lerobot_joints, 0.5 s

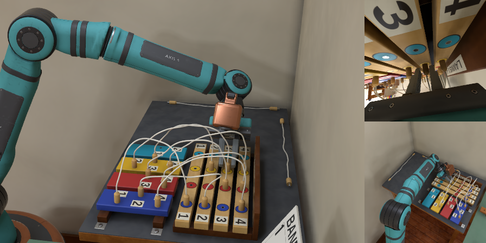R joints 28 20 91 -51 85 115, 640 -498 58, -50 -61 -62, 77 -64 0, 21. Base. Camera 45 -1278 642, 46 78 -43, 86 -51 0
{"j1.pos": 27.7, "j2.pos": 20.5, "j3.pos": 91.2, "j4.pos": -50.6, "j5.pos": 85.3, "j6.pos": 114.5, "grip.pos": 19, "forward.pos": 0.0, "left.pos": 0.0, "turn_left.pos": 0.0}

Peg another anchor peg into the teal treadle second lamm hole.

{"j1.pos": 25.9, "j2.pos": 17.8, "j3.pos": 90.4, "j4.pos": -48.9, "j5.pos": 84.1, "j6.pos": 110.4, "grip.pos": 19, "forward.pos": 0.0, "left.pos": 0.0, "turn_left.pos": 0.0}
